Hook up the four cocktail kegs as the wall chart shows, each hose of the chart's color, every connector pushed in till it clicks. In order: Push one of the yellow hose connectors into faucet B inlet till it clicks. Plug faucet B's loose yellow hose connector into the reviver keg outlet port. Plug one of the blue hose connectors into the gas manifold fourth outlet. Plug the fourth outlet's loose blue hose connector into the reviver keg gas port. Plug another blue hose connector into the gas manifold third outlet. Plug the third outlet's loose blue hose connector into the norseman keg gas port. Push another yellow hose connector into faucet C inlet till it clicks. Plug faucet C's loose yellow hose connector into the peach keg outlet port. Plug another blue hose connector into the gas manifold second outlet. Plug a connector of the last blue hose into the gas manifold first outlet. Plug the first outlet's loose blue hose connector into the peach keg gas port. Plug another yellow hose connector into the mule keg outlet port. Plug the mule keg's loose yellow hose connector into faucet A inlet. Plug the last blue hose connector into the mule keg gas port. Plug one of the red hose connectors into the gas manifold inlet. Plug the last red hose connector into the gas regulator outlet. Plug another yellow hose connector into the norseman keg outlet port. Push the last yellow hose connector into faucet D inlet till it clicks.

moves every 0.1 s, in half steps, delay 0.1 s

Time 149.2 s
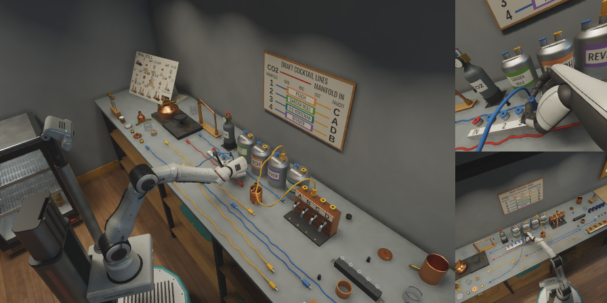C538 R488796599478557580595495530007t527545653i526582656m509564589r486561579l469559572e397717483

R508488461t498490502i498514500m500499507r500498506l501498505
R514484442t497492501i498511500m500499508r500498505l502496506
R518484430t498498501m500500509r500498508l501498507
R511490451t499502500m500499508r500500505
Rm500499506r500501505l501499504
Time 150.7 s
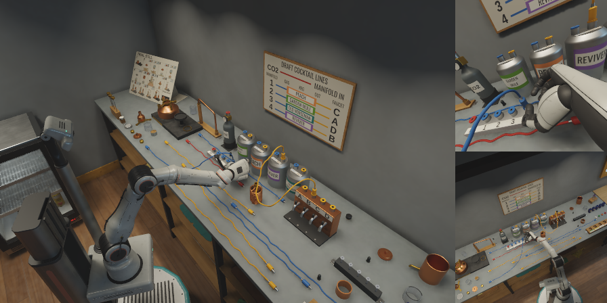C538 R490795595478556580595495530005t525548652i526586653m509562603r486558592l470556583e397716481

R491502525t499494502i498506503r500499502
R493500523t499489504i498509504l500500502
R492500519r500500501
R497498506t500499501
hold
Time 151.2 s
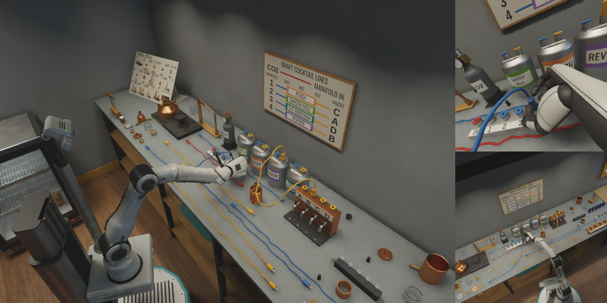C538 R488796600478556580595495530015t524540655i525592656m509562605r486557594l469556585e397717484

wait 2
R498498498
Rt500504499i500497500
Rt500506499i500495500
Rt500505500
R500496498t500498500i500495500
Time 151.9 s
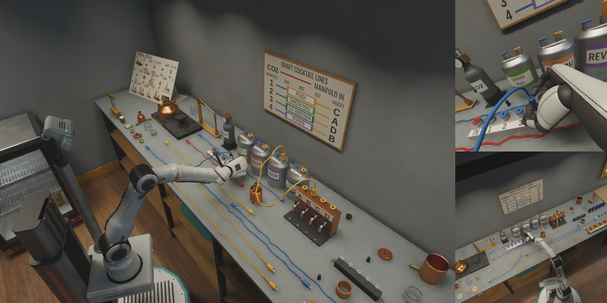C538 R488796600478556580595495530008t524545655i525588656m509562605r486557594l469556585e397717484

Rt500497500i500495500
Ri500495500
Ri501495500
Ri500495500
Ri500495500
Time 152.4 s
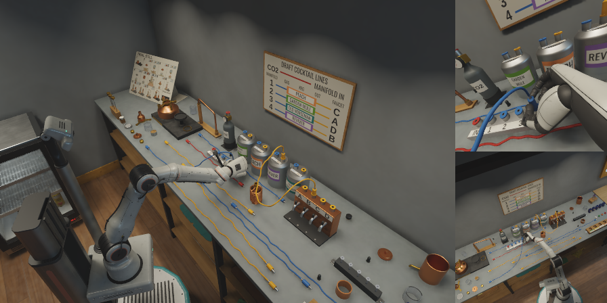C538 R489796600478556580595495530008t524542655i526581657m509562605r486557594l469556585e397717484

Ri500498500
Rt502516495i503489493m500500498r500501498l501500498
Rt503528488i505478485m500499495r500500496l501501496
Rt504530485i505476483r500500496
Rt504530485i505474482m500500495r500500496l501501496
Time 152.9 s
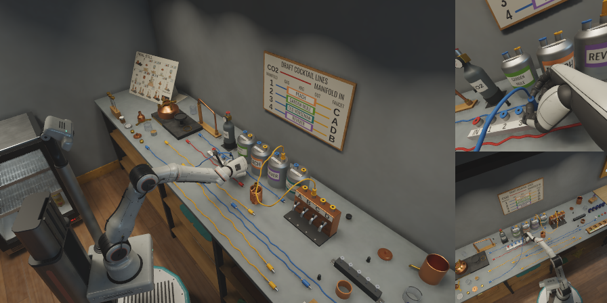C538 R488796600478556580595495530002t524546654i526578656m509561601r486557590l470557581e397717484

Rt504531483i506472480m500500495r500500496l501501497
R500496498t504531484m500500496r500501496l501501497
Rm500500496r500501496l500501497
Rm500500496r500501496l500500497
R500498498m500500496r500501496l500501497
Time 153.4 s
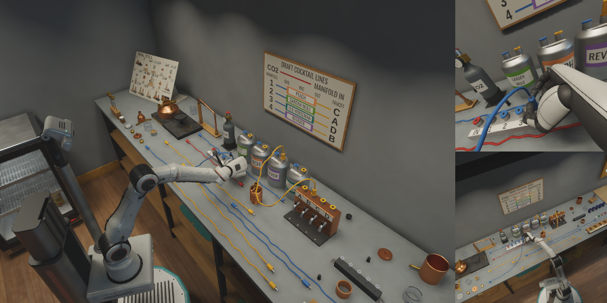C538 R488796600478556580595495530002t524547654i526578656m509561594r486558584l470558576e397717484

R500508498m500501497r499501496l500501497
R498518496
R498528496m500502498r499502498l500500498
R498538496
R496546496
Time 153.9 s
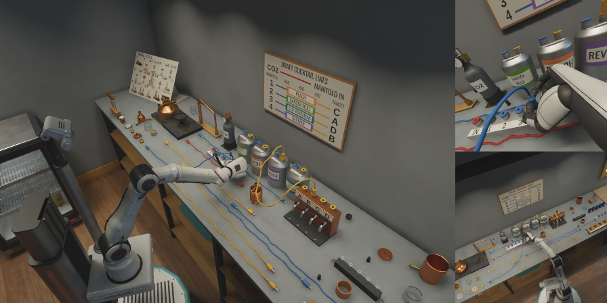C538 R488797600479556580595494530003t526547653i527578655m509563590r485560580l469559572e397717484

R493550495
R491548495
R491540493
R489540493
hold
R493538495
R498538498
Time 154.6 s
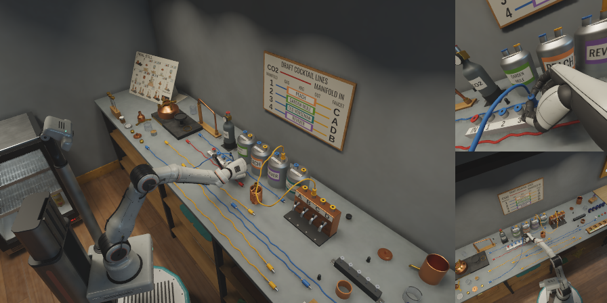C538 R488799600479556580595494530001t528549651i527580655m509564589r485560580l469559572e398718485

R500538496
R501538494
R499538492
R497538490
R497538492
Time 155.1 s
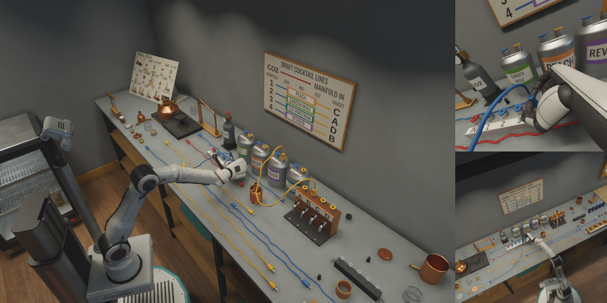C538 R488799600479556580595494530002t529549651i527580655m509564589r485560580l469559572e398718485

R497532494
R500514496
R502498496
R502496496
hold
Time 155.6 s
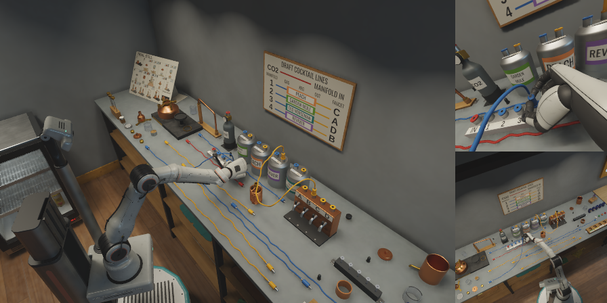C538 R488798600478557579595495530002t527549652i526580656m509564589r485560580l469559572e397718484

hold
R502498496t501521490i504478487
Rt500506498i501493497
R500498496t500499500i499500500
R500498496t500499500i500501500
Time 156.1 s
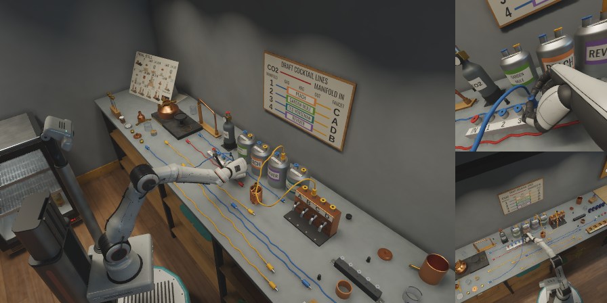C538 R488798600478557580595495530004t527547653i526580657m509564589r485560580l469559572e397717484

R501498492t500499499i500501499
R502496486t500499499i500501499
R505492473t499495500i499508499m500499503r500499502l500499502
R508486461t498490501i499514499m500499508r500499505l501498505
R514484442t498493501i499511500m500498510r500499505l501498504
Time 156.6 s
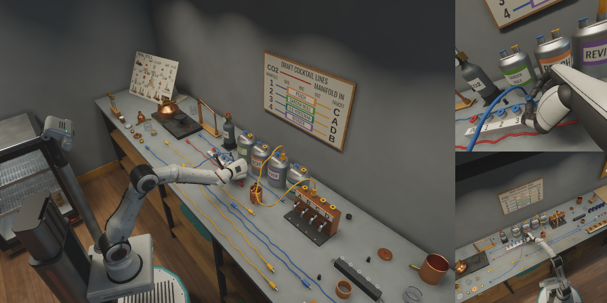C538 R489797596478556580595495529012t527542653i525587656m509563591r486559581l468558573e397716482

R518486430t498498501i499504501m499499510r500498509l501498507
R511492451t499502501m499500507l500500505
R502496482m500501504r500499507l500500504
Rm500500502r500500503l501500502
Rr500500502l501500502
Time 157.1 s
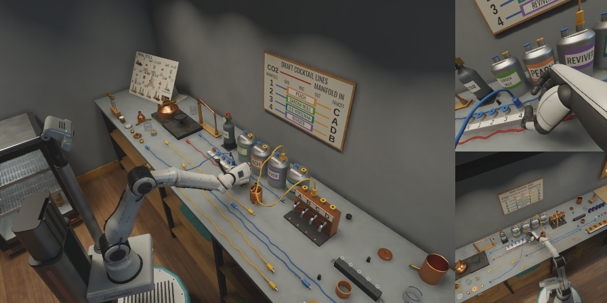C538 R492795586478556580595495530019t524538655i524595657m509562604r486557592l469556582e396715477

R498494496m500500501l501500502
R491482489498502504500l501499502
R482468480497506512500
R467466478496512519500
R453470479493516525500
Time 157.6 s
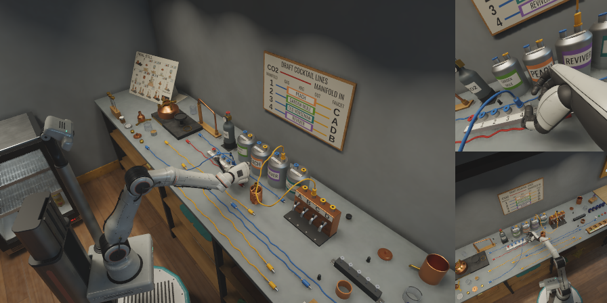C538 R490791583478556580596501526018t525539655i524595657m509562605r486557594l470555585e391711474

R442478484491516529500
R440484489491516531500
R441490491491518529500
R445490492491518527500
R441490495491516529500
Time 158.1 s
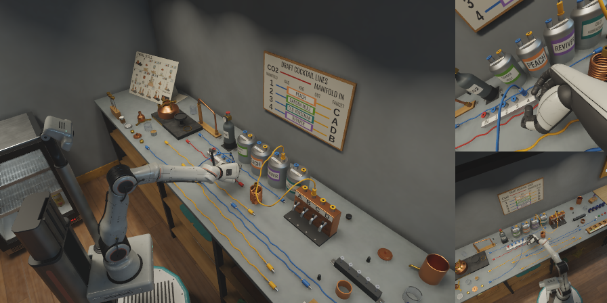C538 R475787580477555580596528508018t525539655i524595657m509562605r486557594l470555585e376704469

R441494495491516529500
R439494495489518529500
R437494497489520529500
R437494497487520530500
R436496499487522530500
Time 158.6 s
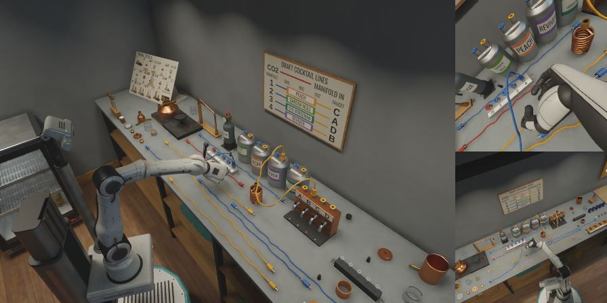C538 R459785578477555580584552488018t525539655i524595657m509562605r486557594l470555585e367702465

R436494501487522528500
R434494503487522528500
R436492505485524528500
R436492507485524526500
R437492509483524526500
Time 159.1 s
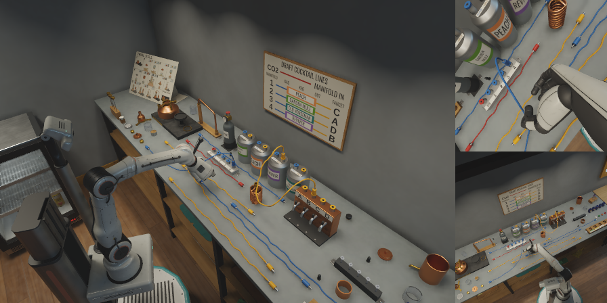C538 R442784579482559578563568463018t525539655i524595657m509562605r486557594l470555585e362701463

R439492511483524524500
R439492515483524524500
R439492515482524522500
R440492517480524522500
R442490519480524522500
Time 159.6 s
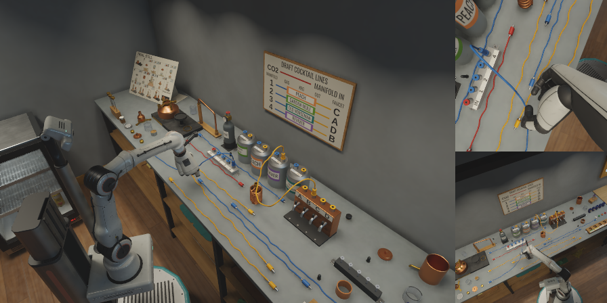C538 R426782582488569572536570439018t525539655i524595657m509562605r486557594l470555585e363702468

R444492518480524520500
R444492518480524520500
R442492519480524522500
R442492519480524522500
R443494516480524522500
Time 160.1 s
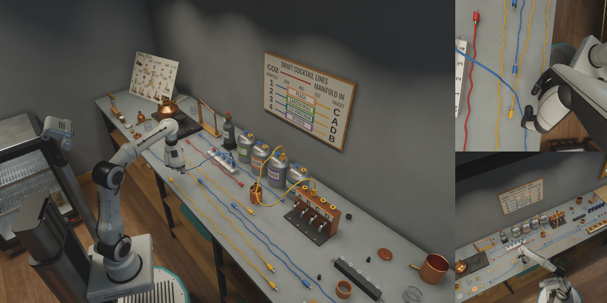C538 R411780586491579560507561421018t525539655i524595657m509562605r486557594l470555585e366705481

R443494516482526522500
R443496516482526522500
R441494515483524524500
R441496513485526524500
R439494513485526524500
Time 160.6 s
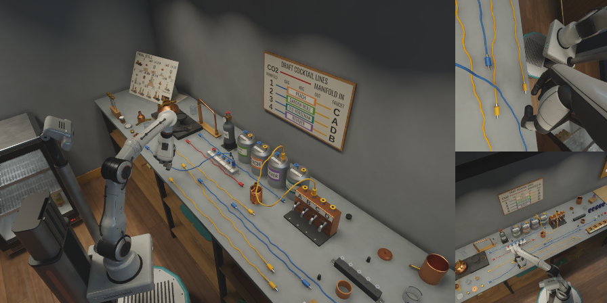C538 R396779590488587548476544414018t525539655i524595657m509562605r486557594l470555585e369710493

R437494511485526526500
R439496511485526526500
R439496509487526526500
R437494509487526524500
R436492507487526524500
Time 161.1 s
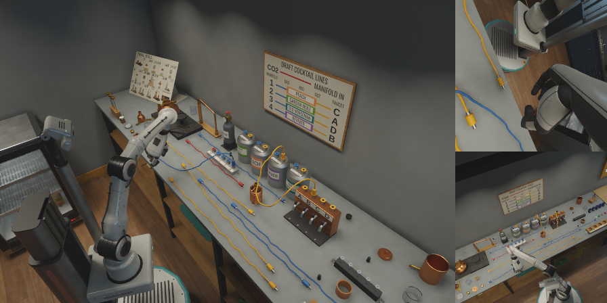C538 R379778592481590539446523419018t525539655i524595657m509562605r486557594l470555585e370715499

R436494507489526523500
R440492505490522521500
R448492502494518519500
R458494501496516517500
R468494500497512512500
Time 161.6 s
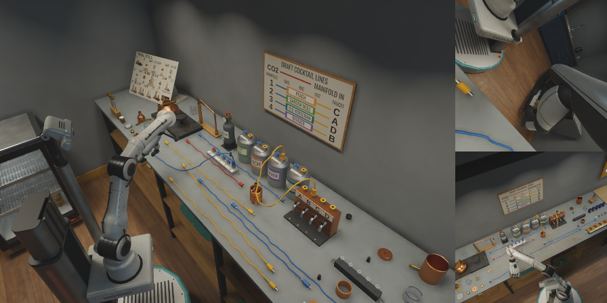C538 R363777594472590534427504431018t525539655i524595657m509562605r486557594l470555585e369714499

R482496500
hold
R500498498500500502500
hold
hold
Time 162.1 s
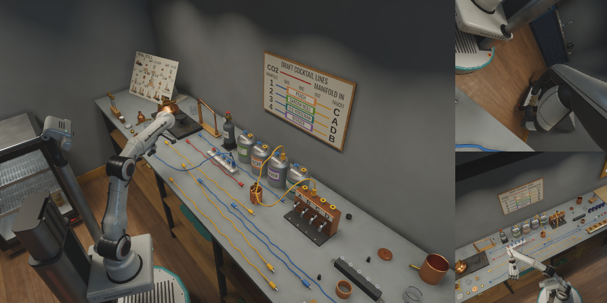C538 R360776594470589534425500434018t525539655i524595657m509562605r486557594l470555585e369714499

hold
hold
R500500498
hold
R500500498
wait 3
B500503500
B500511500
B499523500
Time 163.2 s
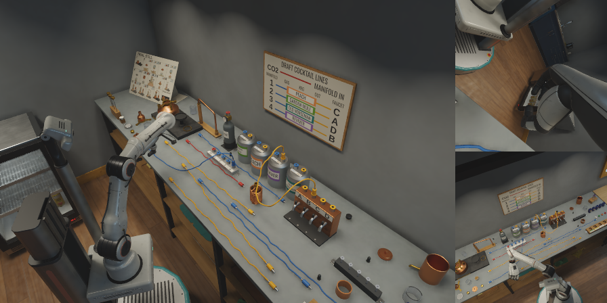C538 R360776595470589534425500434018t525539655i524595657m509562605r486557594l470555585e369714501

B498535501
B498545501
B498553501
B498560500
B497564500
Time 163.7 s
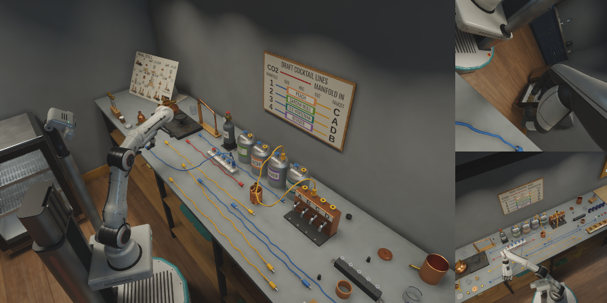C538 R353776617470589534425500434018t525539655i524595657m509562605r486557594l470555585e362714525

B497565501
B497564501
B497561501
B498556501
B498548501
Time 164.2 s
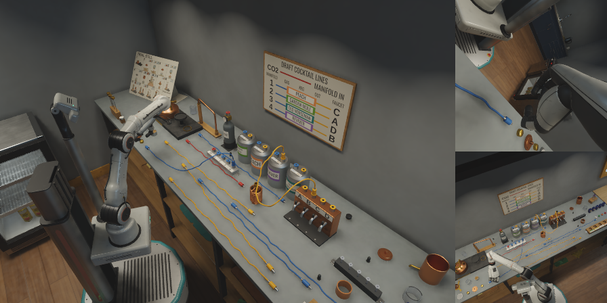C538 R344777650470589534425499434018t525539655i524595657m509562605r486557594l470555585e353714558

B498540500
B499529500
B500517500
hold
hold
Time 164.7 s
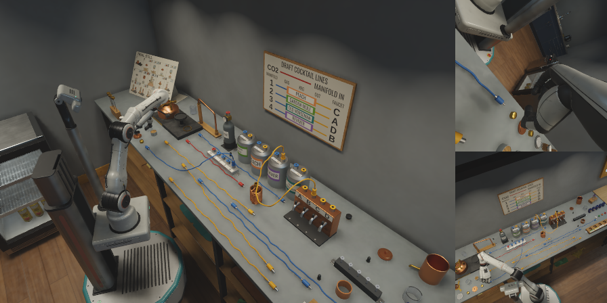C538 R339776666470589533425499434018t525539655i524595657m509562605r486557594l470555585e349714571

R502522496 B500500500
R502550498500502500500
R504568500
R506566497
R504556496502500500500
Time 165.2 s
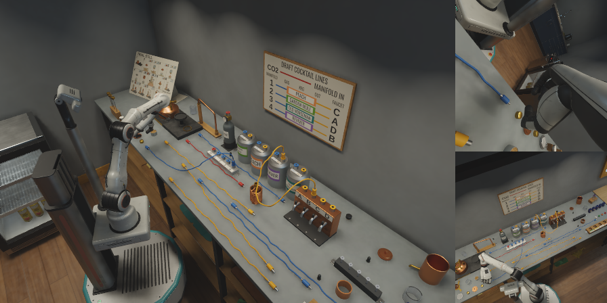C538 R340788666470589533424499434018t525539655i524595657m509562605r486557594l470555585e350715572

R502546496
R500522496
R500504498
hold
hold
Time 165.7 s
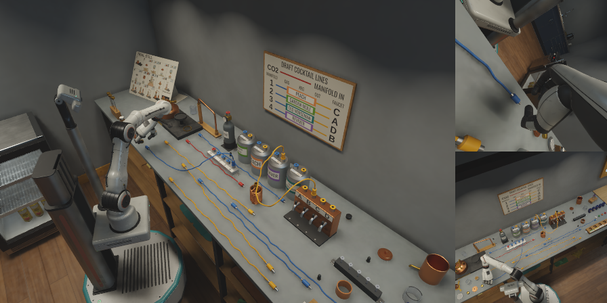C538 R340796665470589534424500434018t524539655i524595657m509562605r486557594l470555585e350715572

R501514494511502509500
R503532490522502518500t500503499i501496499m500500499r500500499l500500499
R505542487527502521500t500501500i500499500m500500501r500501500l501500500
R503544490524500519500t500504499i501496499m500500499r500500499l500500499
R501540492515500512500t500499500i500501500m500500501r500500501l500500501
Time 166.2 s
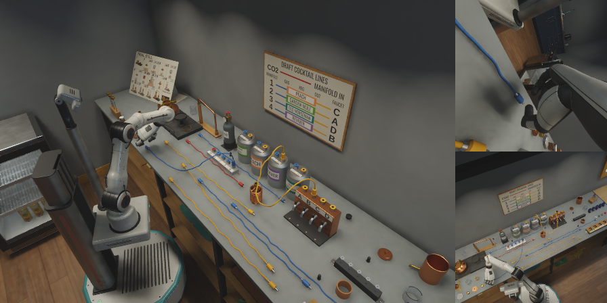C538 R340802664460579547424500436016t525540654i524593656m509561605r486557593l470555584e352713568

R500534496507500505500
R500530498
R500522498
R500512496
Rt500500501
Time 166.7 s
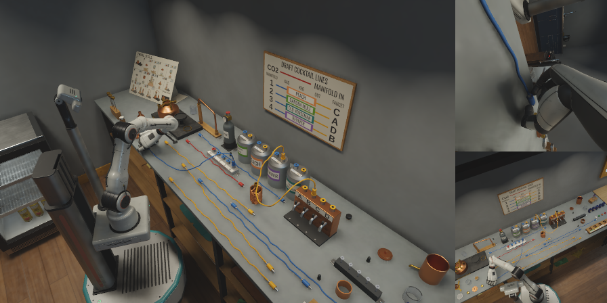C538 R340810664457574551424500435017t524539654i525593656m509561606r486557594l470555585e354714570

hold
hold
R500504498t500505501i500496501
R500502498t501505500
Ri500495500
R500500498t501502500i501495500
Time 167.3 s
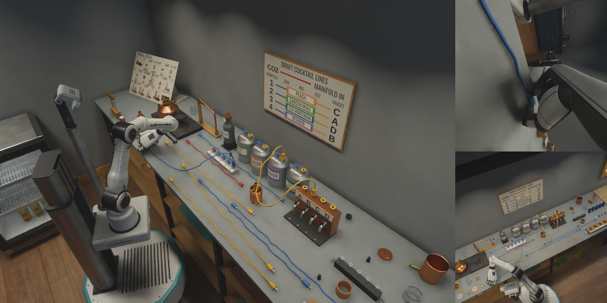C538 R340810664457574551424500436011t524544655i524591657m509561605r486557594l470555585e354714570

Ri501495500
Rt500502500i500495500
R500502498t500503500i500495500
Rt500503500i501495500
Rt500503500i501495500
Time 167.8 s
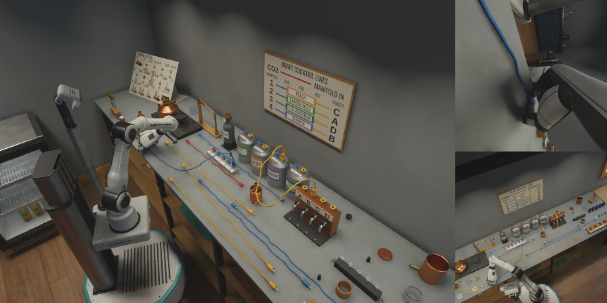C538 R340810664457574551424500435005t524547655i525585657m509561605r486557594l470555585e354714569

Rt500499500i500499500
Rt501508496i501491495m500500498r500500497l501500498
Rt502517491i503483490m500499495r500500496l501500496
Rt503523488i504478487r500500496
Rm500500495r500500496l501501496
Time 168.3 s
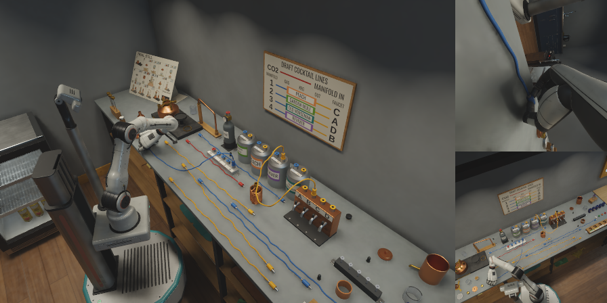C538 R340810664457574551424500436002t524549654i527583656m509561601r486557590l470555582e354714570

Rt503523489i503477487m500500495r500500496l501501496
Ri500477487m500500496r500500496
Rm500500496r500501496l500501497
Rt506522489m500500496r500501496l500501497
Rm500500496r500501496l500501497
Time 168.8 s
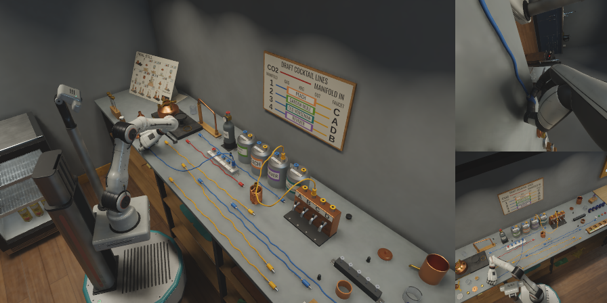C538 R340810664457575551424500435002t523549654i525583656m509561594r486557584l470557576e354714570

Rm500501497r499501497l500501497
hold
R502490498t505523488m500502498r499502498l500501498
R507468493500500498500
R524446485499498494500t503522489i504479488m500502498r500502499l500501499
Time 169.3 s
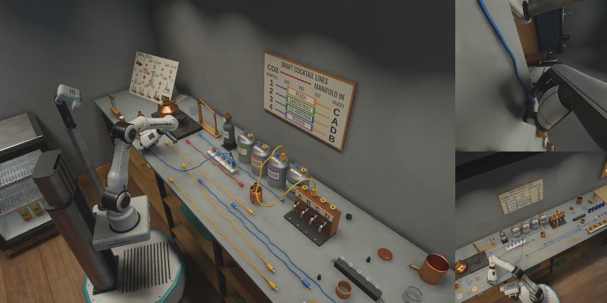C538 R341807664457575551424501435003t525549654i525583656m509563590r486559580l469559572e353713568

R545438473498496486500t502518491i503483490m500502497r500502498l500501499
R564440463498496482500t501513494i501487493l500501498
R577446455496494478500t502513494i501486493m500500499r500502498l500500499
R585456452495492476500t503516492i503484491m500499501r500501500l501500500
R589464450495492474500t503518491i504482490
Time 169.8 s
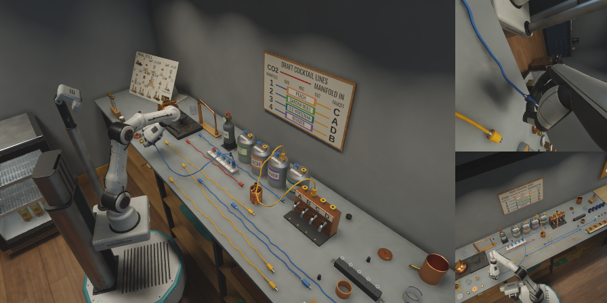C538 R359793654468582548428512432003t525549654i526582656m509564588r486562578l468560571e353709560

R591468448493492475500t503521489i504480488l501500501
R589472446493492475500t503523488i504478487
R590472446493492473500i501478486
R590474446493492473500
R590478446491492473500m500500501
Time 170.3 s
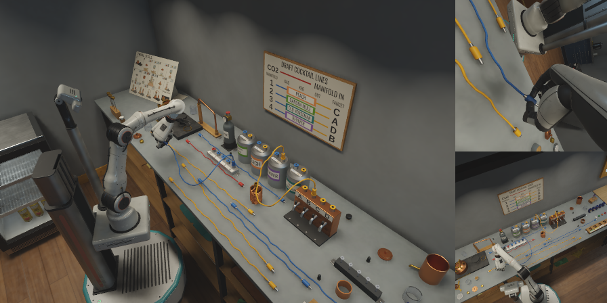C538 R384786640484589543438525426002t525550654i526582656m509564588r486562579l469560572e354707554

R592478443491492473500
R590476444491492473500
R588474442491492473500
R588474442491490473500
R586474442489490473500
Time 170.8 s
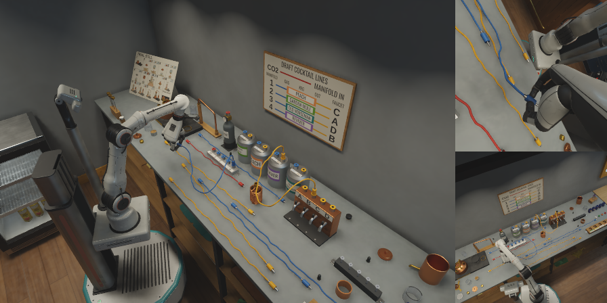C538 R409780625501593537451533419002t525550654i526582656m509564589r486562579l469560572e355706550

R588470440489490473500
R584468442489492475500
R584466442487492475500
R586466440485490474500
R584466440485490476500
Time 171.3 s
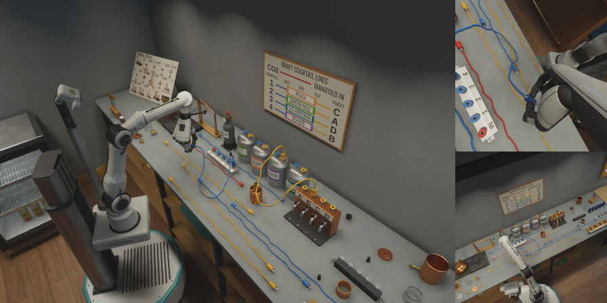C538 R434772609519594529467534412002t525550654i526582656m509564589r486562579l469560572e356706547

R582464442485490476500
R584464444485490477500
R586462444485490477500
R589462446485492476500
R589464448485492476500
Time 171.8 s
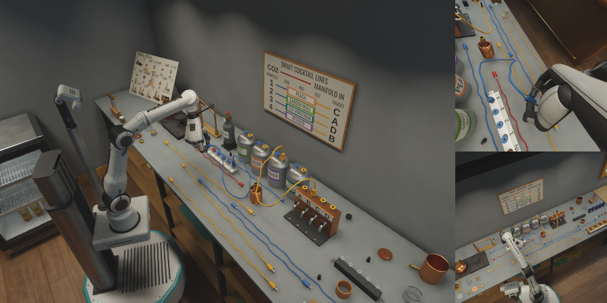C538 R458763594534592520482527406002t525550654i526582656m509564589r486562579l469560572e359706547

R591466452485490477500
R595468453485490477500
R594470455487492477500
R596472459487492477500
R598474461487492477500
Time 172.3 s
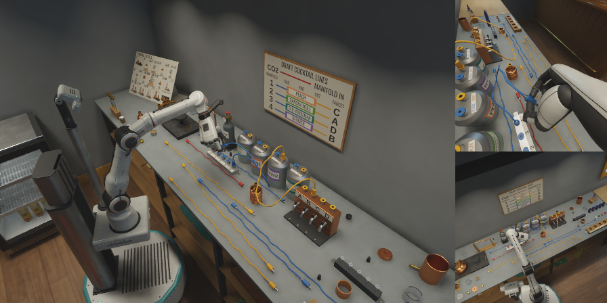C538 R484755582549586513494518402002t525550654i527582656m509564589r486562579l469560572e366709548

R599478465489492477500
R599480467489490477500
R603480468489490477500
R602484472489492477500
R600490477491492477500
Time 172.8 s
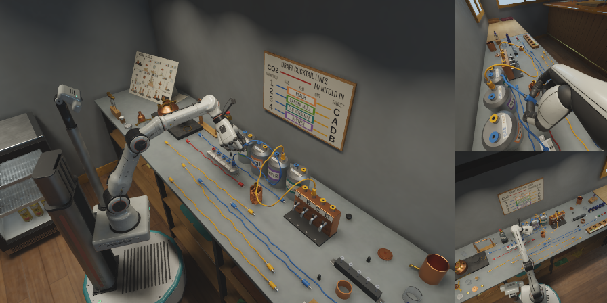C538 R513750574562578509505508400002t525550654i527582656m509564589r486562579l469560572e378715550

R593496484492492479500
R581500491492492481500
R566506499494494483500
R551512504496496486500
R529512507497496490500
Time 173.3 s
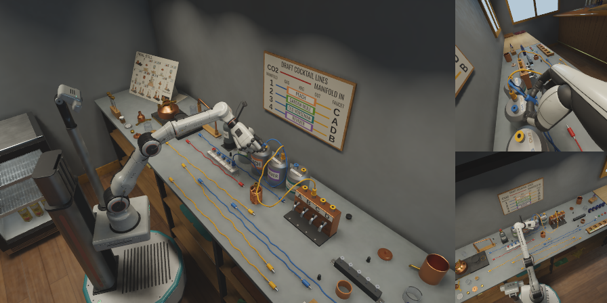C538 R534751572572569509511501401002t525550654i527582656m509564589r486562579l469560572e388724553

R512504503
hold
R498496498502500498500t504519491i503481489m500500499
Rt503515493i502485492m500501497r499501498l500500499
Rt502510495i501489494
